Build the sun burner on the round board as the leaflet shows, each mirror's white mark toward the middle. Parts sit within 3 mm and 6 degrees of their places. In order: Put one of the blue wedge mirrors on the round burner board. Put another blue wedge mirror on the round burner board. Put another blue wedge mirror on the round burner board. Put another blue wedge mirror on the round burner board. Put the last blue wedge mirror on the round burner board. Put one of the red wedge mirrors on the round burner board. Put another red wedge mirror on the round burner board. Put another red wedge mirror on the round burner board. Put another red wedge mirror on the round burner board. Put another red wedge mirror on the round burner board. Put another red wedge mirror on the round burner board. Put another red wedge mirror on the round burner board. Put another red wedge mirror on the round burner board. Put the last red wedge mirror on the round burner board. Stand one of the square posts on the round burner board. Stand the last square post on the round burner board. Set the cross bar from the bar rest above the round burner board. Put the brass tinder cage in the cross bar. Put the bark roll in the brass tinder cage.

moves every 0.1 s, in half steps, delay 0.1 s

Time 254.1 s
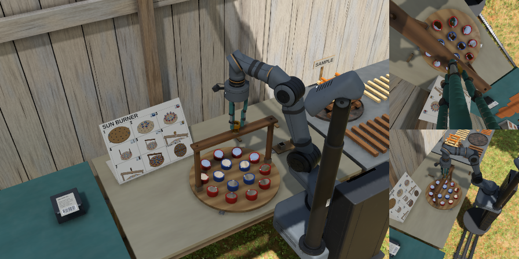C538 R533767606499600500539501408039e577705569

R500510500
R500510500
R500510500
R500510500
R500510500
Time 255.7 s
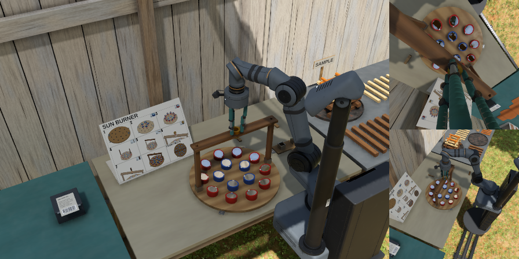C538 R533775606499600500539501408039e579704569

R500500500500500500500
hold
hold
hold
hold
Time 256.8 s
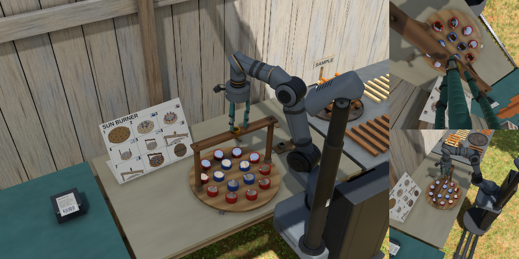C538 R534767606499600501539501408056e579704569

R586500506499514499497
R600514506499516499500
R603520506499516499500
R602524505499516499500
R602524505500516500495e567496477
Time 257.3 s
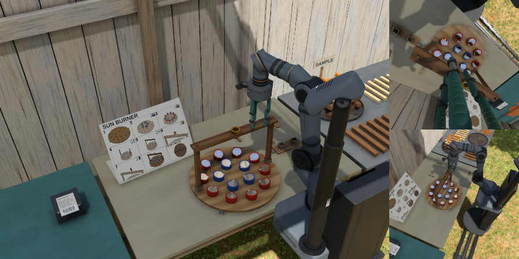C538 R559768608499600501526501404051e594701563

R603524506500514500500
R603524506499514499497
R603524506499514499500
R602524505499514499500
R603524506500516497500
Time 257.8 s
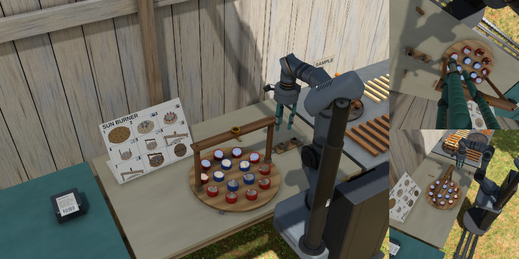C538 R584774610499600500514501401045e610701557

R603524506500516497495
R600524506499514499500
R602524505500514500497
R603524506501516499500
R603524506500516497497
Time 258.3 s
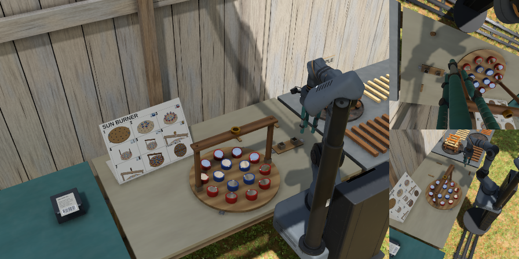C538 R615781612499600500499500400038e620701554

R603526506500516497500
R599530507501516499500e537500515
R585542504501512499500
R564556502501508499500
R534574503
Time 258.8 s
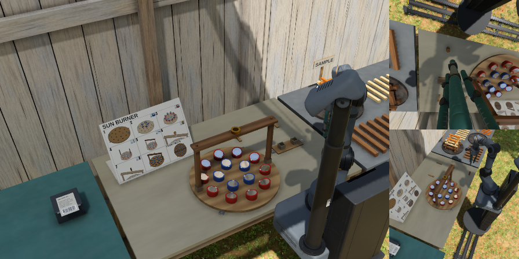C538 R640791613499600500486500401035e628701557

R510590502
R500600500
R497600500
R497586500501500499500
R497566500
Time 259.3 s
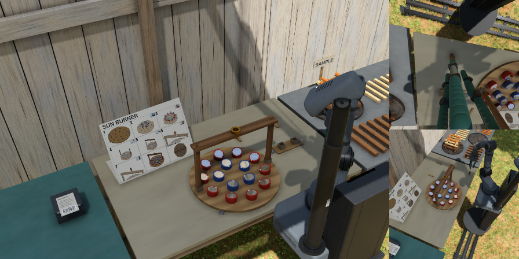C538 R643816613500600499484499401035e632702570

R497542500
R497520500
R499508499
R500504500
hold
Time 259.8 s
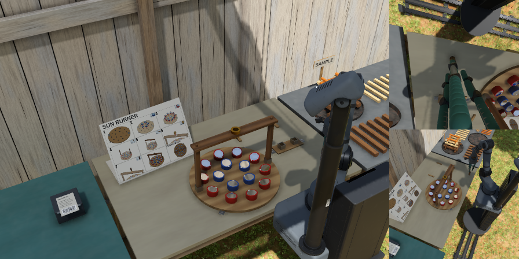C538 R643824613500600500485500401035e633705577

hold
hold
R500514500
R501528499
R501538499
R501538499
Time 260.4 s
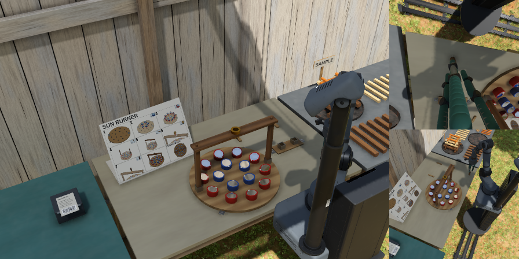C538 R643827613500600500485500401035e634706580

R501534499
R500524500
R500514500
hold
hold
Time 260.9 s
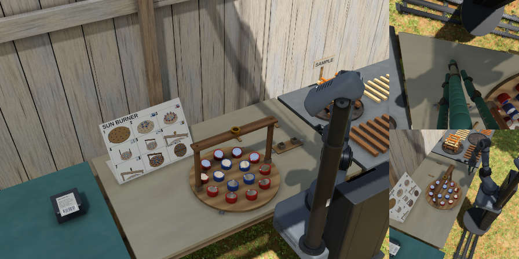C538 R643835613500600500485500401035e636709587

R500498500500500500478
hold
hold
hold
hold
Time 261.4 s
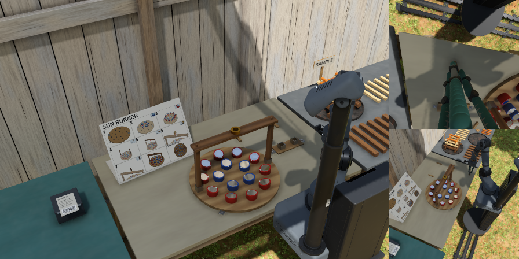C538 R643835613500600500485500401021e636709587

hold
R500500500500500500493
R500500500500500500504
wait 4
R500478500
R497452500
R482432498
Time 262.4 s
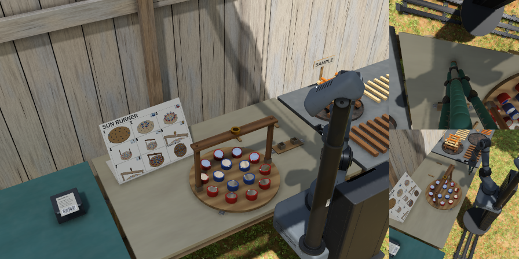C538 R643833613500600500485500401019e635708586

R460422497497498500500
R436424498497492500500e460478433
R421430496499486501500
R412436496499484501500
R408438494499486501500
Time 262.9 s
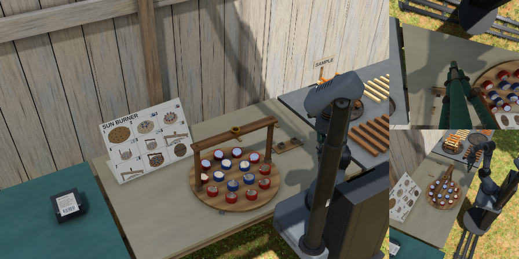C538 R631814612501600501490501401019e626702567

R407440496499488501500
R407438493499488501500
R407438493499488501500
R408438494499488501500
R407438496499486501500
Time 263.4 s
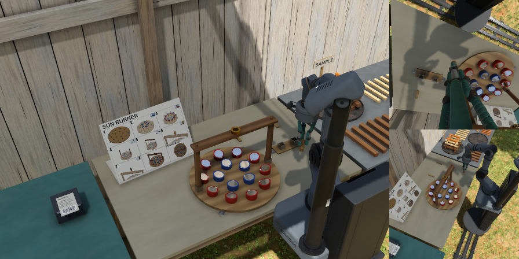C538 R606797611500600501502501400019e617701556

R405440494497486500500
R405440494497488500500
R407438496499488501500
R407438496500488500500
R405438494500486500500
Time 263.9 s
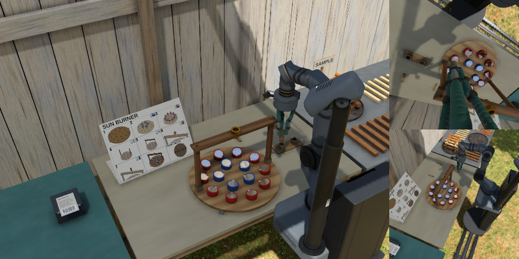C538 R582780609500600500514500401019e609701557

R404440493500486500500
R405440494499488501500
R407438496499488501500
R407438496501486501500
R405440494501486501500
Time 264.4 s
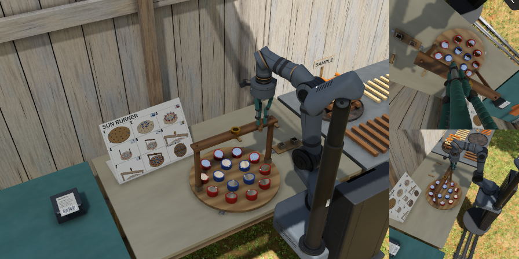C538 R557763607500600500525500403019e594701563

R407444493500486500500
R415460496500488500500
R428482497500492500500
R456514498500496500500
R482536498
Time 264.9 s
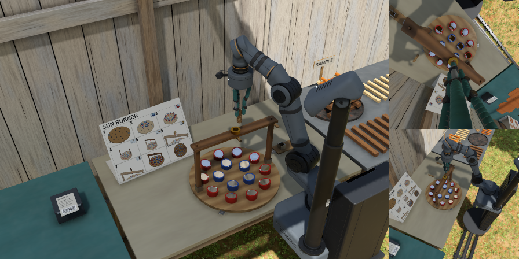C538 R535751605500600501535501406019e573706571

R496532501
R499518501
R499510501
R500506500
R500504500
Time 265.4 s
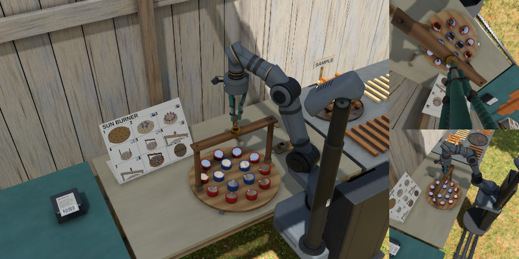C538 R532757605500600501536501407019e574706570

hold
hold
hold
R501502501
R503506503
R503508503
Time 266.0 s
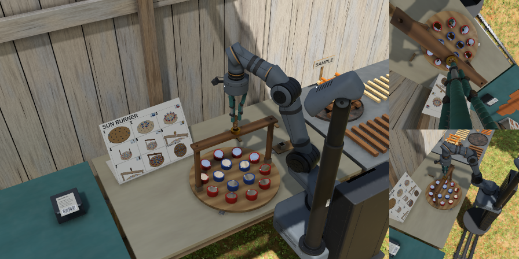C538 R532758605500600501536501407019e575706570

R501506504e510502507
R501506504
R504506504
R501508501
R500510500
